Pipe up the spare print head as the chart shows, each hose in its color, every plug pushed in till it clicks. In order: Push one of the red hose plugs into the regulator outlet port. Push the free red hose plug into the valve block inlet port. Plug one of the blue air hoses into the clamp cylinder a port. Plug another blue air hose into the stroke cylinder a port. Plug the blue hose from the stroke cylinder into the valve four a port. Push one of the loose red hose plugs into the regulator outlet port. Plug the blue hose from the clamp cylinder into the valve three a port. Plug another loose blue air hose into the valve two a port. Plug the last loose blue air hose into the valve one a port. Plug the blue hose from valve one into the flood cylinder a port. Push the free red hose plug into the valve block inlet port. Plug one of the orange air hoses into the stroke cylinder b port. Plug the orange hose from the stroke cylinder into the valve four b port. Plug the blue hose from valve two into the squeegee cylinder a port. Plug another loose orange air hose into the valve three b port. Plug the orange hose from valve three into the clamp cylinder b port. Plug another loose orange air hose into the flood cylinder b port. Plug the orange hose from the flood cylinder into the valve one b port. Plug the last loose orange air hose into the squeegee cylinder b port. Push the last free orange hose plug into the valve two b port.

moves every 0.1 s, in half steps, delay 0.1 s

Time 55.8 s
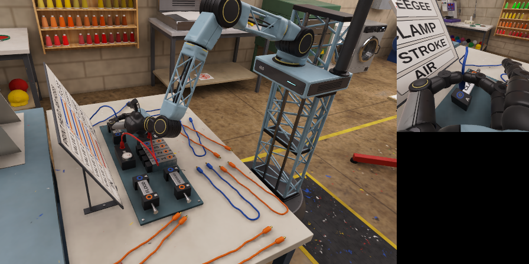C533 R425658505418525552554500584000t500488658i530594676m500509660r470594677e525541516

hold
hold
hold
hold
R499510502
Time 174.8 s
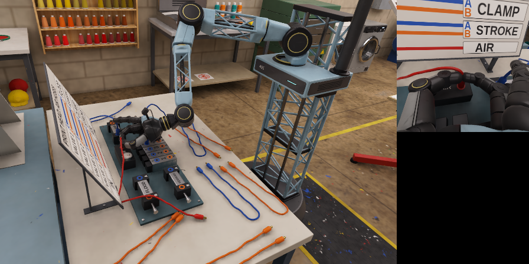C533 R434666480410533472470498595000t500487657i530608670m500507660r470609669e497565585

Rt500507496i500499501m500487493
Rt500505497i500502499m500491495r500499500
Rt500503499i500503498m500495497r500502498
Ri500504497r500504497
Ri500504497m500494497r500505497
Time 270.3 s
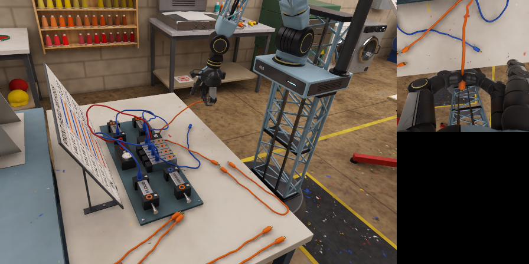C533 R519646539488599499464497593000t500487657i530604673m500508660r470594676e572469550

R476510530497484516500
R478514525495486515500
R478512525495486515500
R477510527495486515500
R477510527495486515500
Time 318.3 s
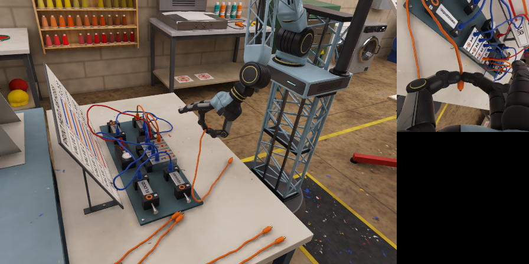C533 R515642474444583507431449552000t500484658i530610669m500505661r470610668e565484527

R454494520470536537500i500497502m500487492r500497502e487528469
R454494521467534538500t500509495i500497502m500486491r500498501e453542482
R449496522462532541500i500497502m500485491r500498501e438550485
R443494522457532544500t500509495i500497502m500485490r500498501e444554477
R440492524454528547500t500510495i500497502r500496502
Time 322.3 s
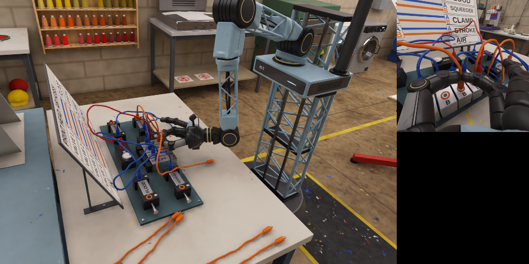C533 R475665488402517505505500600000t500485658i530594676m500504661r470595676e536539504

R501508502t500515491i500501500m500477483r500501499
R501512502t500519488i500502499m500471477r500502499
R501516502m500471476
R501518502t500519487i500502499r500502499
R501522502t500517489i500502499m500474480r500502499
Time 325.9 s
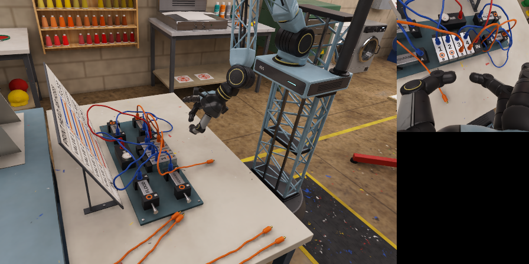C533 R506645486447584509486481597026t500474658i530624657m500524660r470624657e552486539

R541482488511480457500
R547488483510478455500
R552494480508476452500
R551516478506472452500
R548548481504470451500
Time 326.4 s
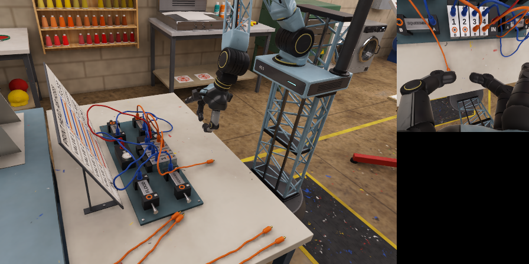C533 R518642481479597509461483590026t500474658i530624657m500524660r470624657e544486551

R541572483504470453500
R529574488501476463500
R521564492499484477500
R513538498499492489500
hold
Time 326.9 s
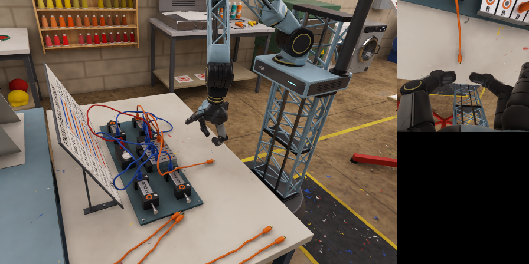C533 R525657478503600509442494581026t500474658i530624657m500524660r470624657e526504553

R502502501
R501500502498500499500
hold
hold
R500514500501500498500
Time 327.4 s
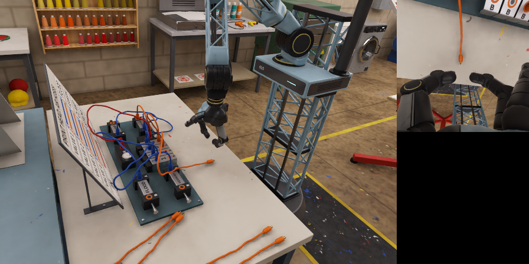C533 R525657478504600509441495581026t500474658i530624657m500524660r470624657e526505554

R495536494503500497500
R488562490506500495500
R485578487507500492500
R486578490504500493500
R488566492
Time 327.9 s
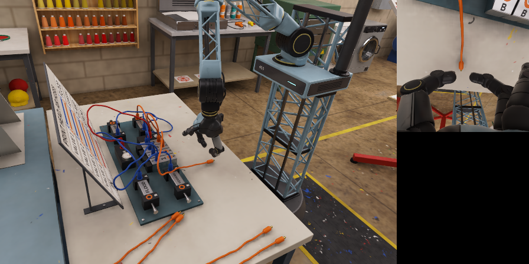C533 R522672476509599513441495581026t500474658i530624657m500524660r470624657e518519548

R493540496500498500500
R499518498
R502504501
hold
hold
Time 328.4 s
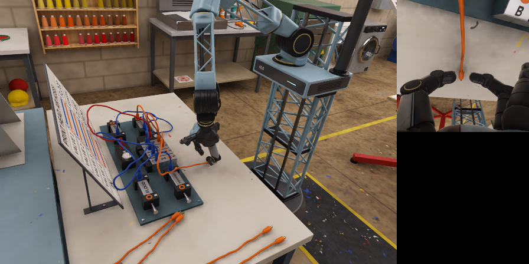C533 R521677475510599513441495580026t500474658i530624657m500524660r470624657e516524546

R508522507490502514500t500502500m500498500
R515540511482502524500t500504500m500495500
R518544510485500521500t500504500
R509532505t500501500m500497499
R501522502t500506497i500496503m500489495r500496503
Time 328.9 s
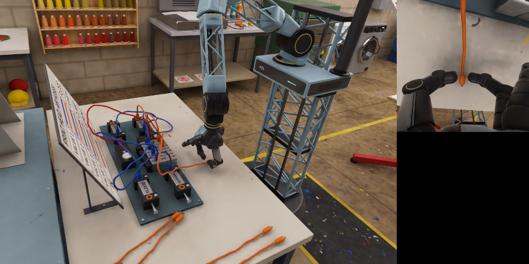C533 R523684476498600505442495581019t500477658i530624657m500520660r470624657e521520540

Rt500501500i500500499m500499500r500500499
Rt500502499i500499501m500496499r500499501
Rt500500501i500503498m500504502r500503498
Rt500500501
Rt500502501m500498502
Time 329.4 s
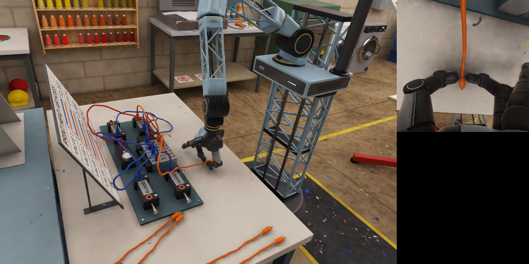C533 R523685476498600505442495581014t500479658i530625657m500517659r470625657e521521540

Rt500505500m500496501
Rt500505500
Rt500505500m500495500
Rt500504500m500495500
Rt500504500m500495500
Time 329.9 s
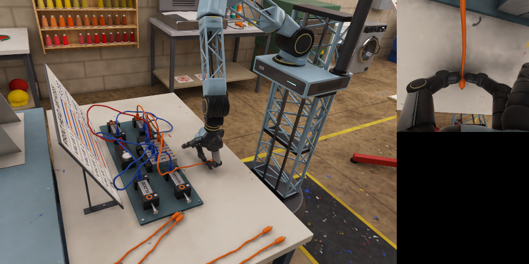C533 R523685476498600505442495581003t500485658i530625657m500512660r470624657e521521540

Rt500501500m500499500
Rt500503498i500498501m500494497r500499501
Rt500506496i500494505m500489494r500494505
Ri500492506r500490508
R501492502i500492506
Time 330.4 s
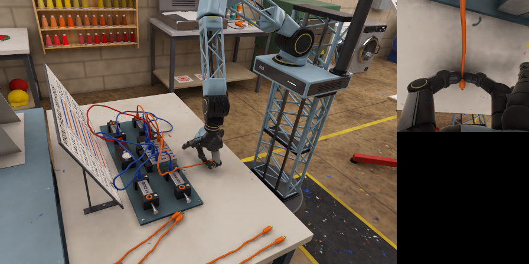C533 R523685476498600505442495581000t500486658i530620661m500509660r470619662e521521540

R501474502i500492506r500492506e499494510
R501460502i500492505r500492505e502484515
R502456501t500506497i500492505r500492505e500484519
R502468501i500492505r500492505e497494516
R502484501i500492505m500490494r500492505e493506508
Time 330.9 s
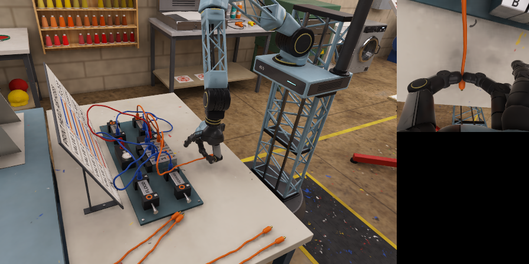C533 R523677476498600505442495581000t500486658i530608669m500509660r470607670e523514543

Rt500507496i500492505r500492505e491514503
Ri500492504m500489494r500493504
Ri500491504
hold
Ri500496502
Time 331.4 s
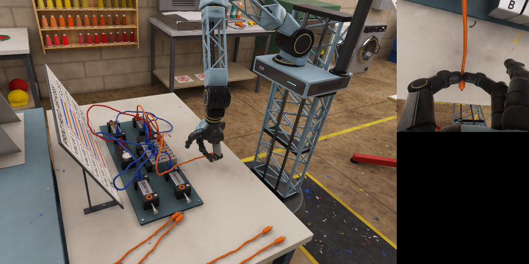C533 R523677476498600505442495581000t500486658i530596675m500509660r470599675e523514544

Rr500499500
hold
Rr500499500
Rr500497501
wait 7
R494482521
R484462545500498500500
R472450577499494502500t500508496m500488493
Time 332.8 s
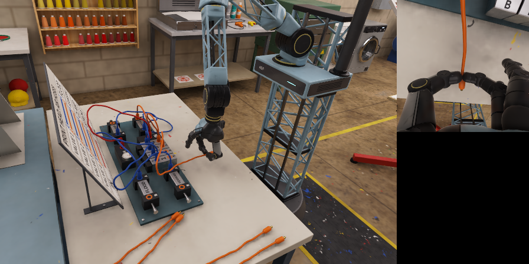C533 R522673480498600505441495581000t500486658i530594676m500509660r470595676e524511548

R464450596499492504500
R462452605500492508500t500509495m500486491
R461450609500494513500t500510494m500484490e528442567
R461450607503494518500e539438550
R462450605504496522500e549438538
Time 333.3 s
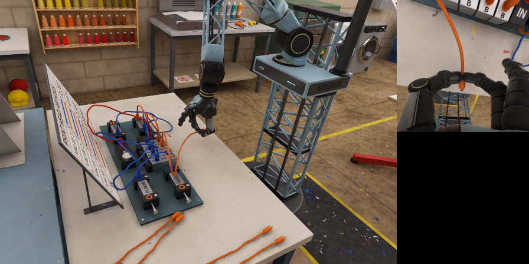C533 R512660506489599504437490577000t500487658i530594676m500508660r470595676e531494566

R461452607502498528500t500511494m500483489e558438524
R462452603501500532500t500510494m500484490e565440507
R466458590500500534500t500508495m500486492e561450493
R473466573499502531500t500510494m500484490e541470496
R478472564499504529500t500511493m500482488e518484510
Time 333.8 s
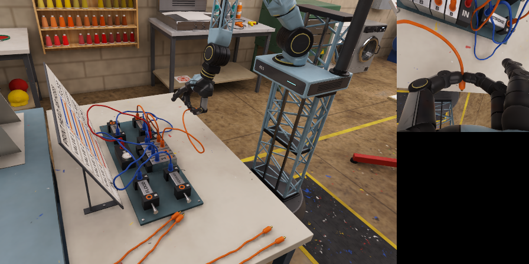C533 R503649529465594504441474576000t500487658i530594676m500508660r470595676e549478570

R476474566497504530500m500481488
R475476561496504532500t500510494m500483490
R472476558494504534500t500511493m500482488
R467480555493502536500m500481488
R448486549490502541500t500512493
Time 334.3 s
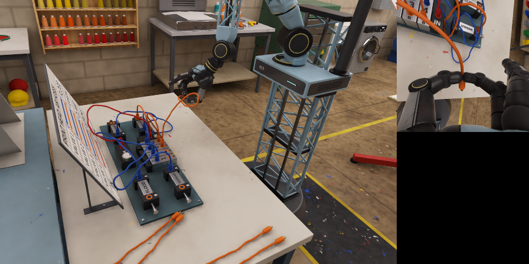C533 R495642544441581503452462579000t500487658i530594676m500508660r470595676e549477580

R431492542486500546500
R419498534481498549500e401586564
R416502529476494551500e394602568
R412502528474492551500e402608541
R415504524473488548500e416598522
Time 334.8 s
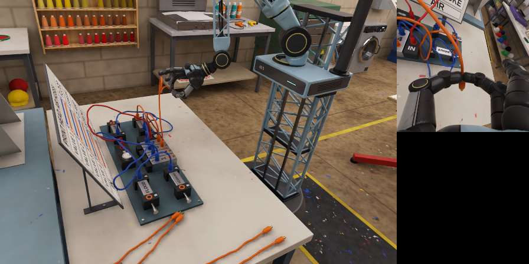C533 R474640552415551490466460585000t500488658i530594676m500508660r470595676e530494595

R421504520472482544500e425598534
R422504524473478540500e433596540
R418504529472474535500e444584527
R417504525472468529500e454572507
R418504521473464525500e456570493
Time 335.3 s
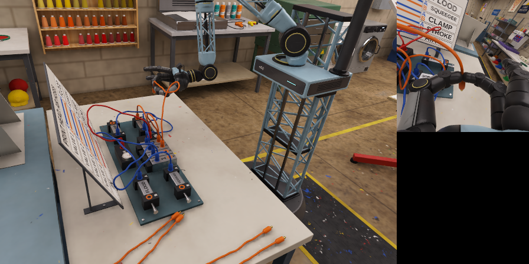C533 R453640557408518464460469586000t500488658i530594676m500508660r470595676e517512602

R411502525475456520500e459566483
R403504529477450514500e462568482
R399504522482448505500e467564498
R405504511487448494500e472562508
R408504499493450489500
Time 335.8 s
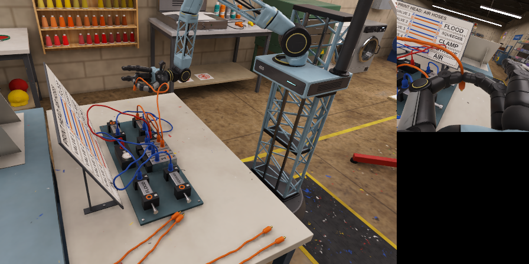C533 R430640561430501428430481568000t500488658i530594676m500508660r470595676e509526602

R417510464500450481500
R425516425503450476500
R437530404508456473500
R452550410510464474500
R472568435508480481500
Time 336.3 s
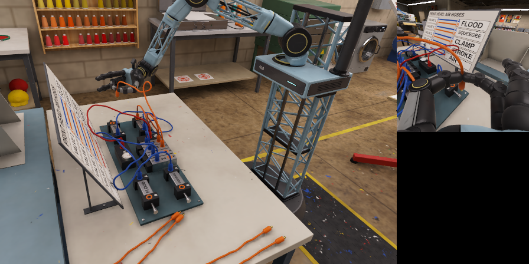C533 R413646544466513407406497534000t500488658i530594676m500508660r470595676e503541595

R490580457505492491500
R504572459
R509554444
R512530433t500511493m500483489
R513512437t500510494m500485491
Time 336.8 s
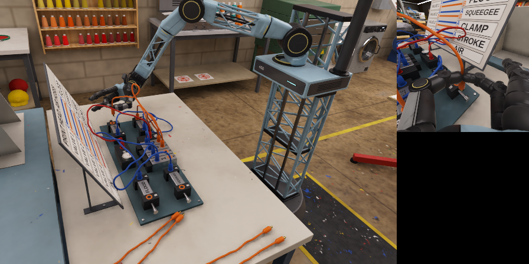C533 R413662531471516406405501530000t500488658i530594676m500508660r470595676e499553588

R507498462t500509495m500487492r500499500
R504498487t500506497i500499501m500491495
hold
hold
Rt500505497i500501499m500493496r500502500
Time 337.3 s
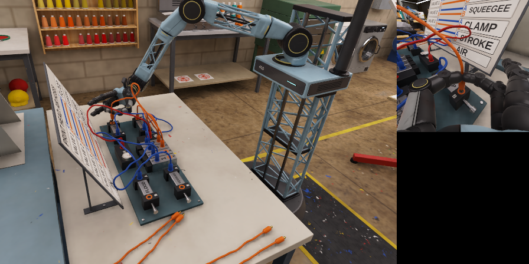C533 R414661526470516406405500530000t500487658i530594677m500508660r470593676e500552585

Rt500504498i500506497m500495497r500507497
Ri500510495r500510495
R502502499i500511494r500510495
R500504492i500509495r500508495
R499506489r500506497
R500506492i500504498
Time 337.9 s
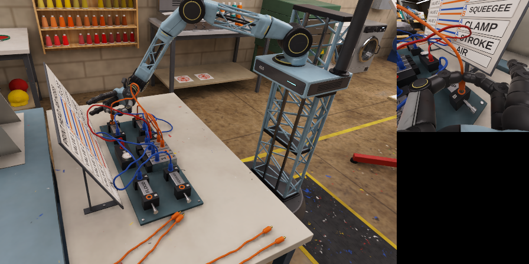C533 R413662525470516406405500530000t500487659i530606671m500508660r470605671e499553584

R501506498r500503499
R502508501
R502512501
R502514501r500501499
R503512503
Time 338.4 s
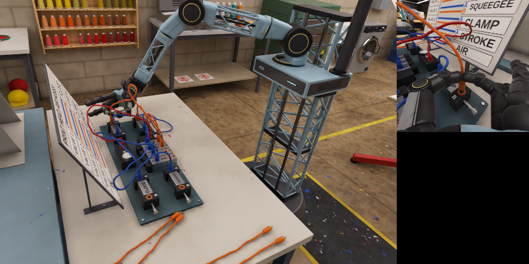C533 R413664524470516406405500530000t500486659i530609669m500509661r470609669e499555584

R505510506t500505497m500493496
R506512508i500499501m500492496r500498501
R505514506t500506496i500498501m500491495r500497502
Rm500490495
Rt500507496m500490494
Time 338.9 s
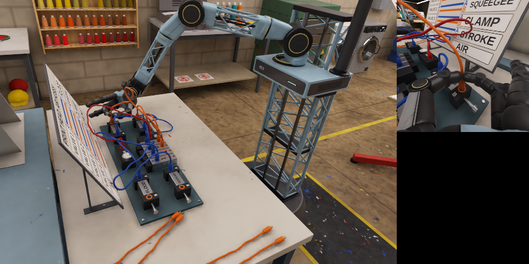C533 R413665525470516406405500530000t500486659i530607670m500509661r470608670e499556585

R503510503m500489494
Rt500508495m500488493
Rm500487493
Rm500487492r500499500
Rt500509494i500499501m500486491
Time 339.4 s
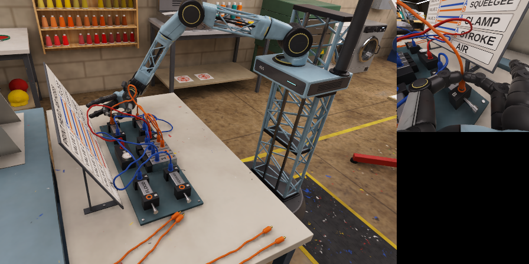C533 R413665525470516406405500530000t500486659i530607670m500509661r470606670e499556585

Ri500498501m500485491r500498501
Rt500510494
R503512503t500510493i500501500m500484490r500501500
R503516503t500511493i500503498m500483490r500502499
R503520503m500483489r500503498
R503524503t500512492m500482488
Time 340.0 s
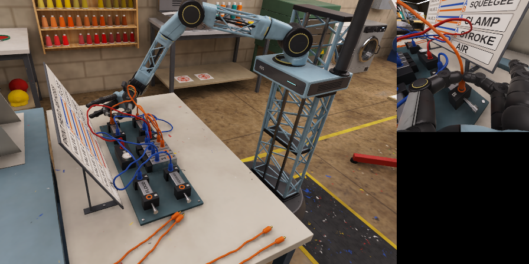C533 R413666525470516406405500530000t500486659i530607670m500509661r470607670e499557585

R505526504m500481488
R505528504
R505530504t500511493m500483490
Rt500509494i500501499m500487492
R503528503t500506496i500503498m500491495r500502499
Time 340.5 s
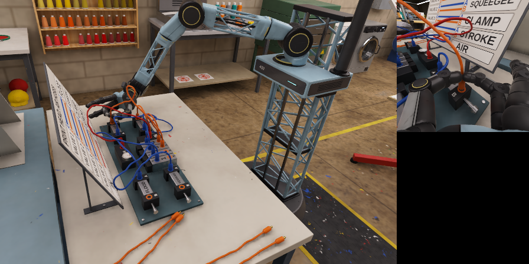C533 R413666524470515406405500530000t500487659i530608669m500509661r470608669e499558584

Rt500504497i500505497m500494496r500505497
Ri500506496r500506496
R505528504i500506496r500506496
hold
Rt500506497m500491496
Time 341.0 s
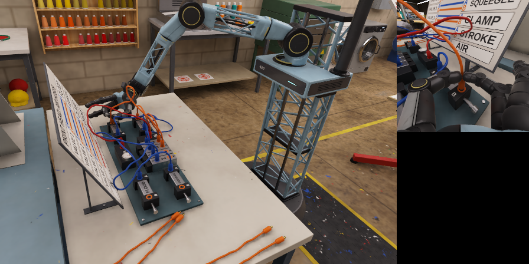C533 R413666524470515406405500530001t500486659i530614665m500510661r470615665e499558584

hold
Rt500507496i500499501m500489494r500499500
hold
Rt500508496m500488494r500498501
Rt500509495i500498501m500487493
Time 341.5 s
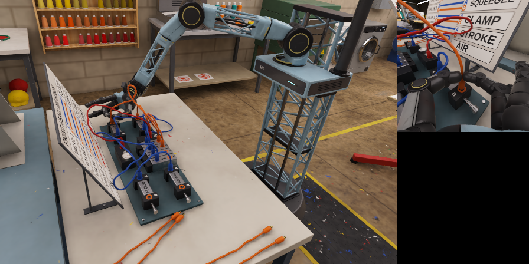C533 R413666524470515406405500530001t500486659i530615665m500510661r470615665e499558584

R506526508i500498501m500486492r500498502
hold
R506528508
R506528508t500510494i500499501m500484491r500498501
hold
Rt500511493i500498502m500483489r500498501
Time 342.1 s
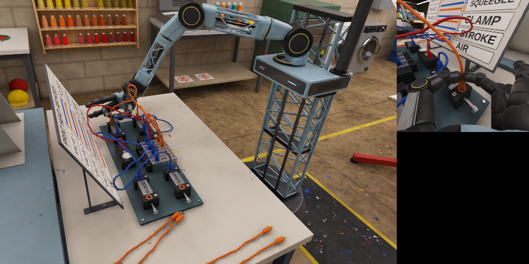C533 R413666524470515406405500530001t500486659i530613666m500510661r470612667e498558584

hold
Rt500512493i500497502m500481489r500498501
hold
Rt500513492i500498501m500480487r500498502
hold
